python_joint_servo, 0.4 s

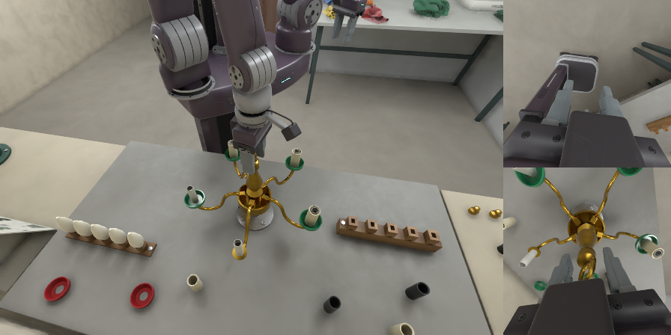R joints -4 3 32 125 0 20 157, 310 -171 260, -1 0 -100, -47 88 0, 48. L joints 87 -19 37 124 0 38 0, 72 412 330, 0 0 -100, 100 -5 0, 42. Torso joints 830. Base. Camera 612 -390 670, -53 37 -76, 60 80 -3
right.servo_j([-0.073, 0.052, 0.556, 2.187, -0.007, 0.353, 2.734])
right.gripper.move(0.048)
left.servo_j([1.514, -0.325, 0.645, 2.169, -0.004, 0.656, 0.007])
left.gripper.move(0.042)
torso.move(0.830)
base.move(0.000, 0.000, 0.000)

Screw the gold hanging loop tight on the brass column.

right.servo_j([-0.077, 0.054, 0.555, 2.184, -0.017, 0.354, 1.883])
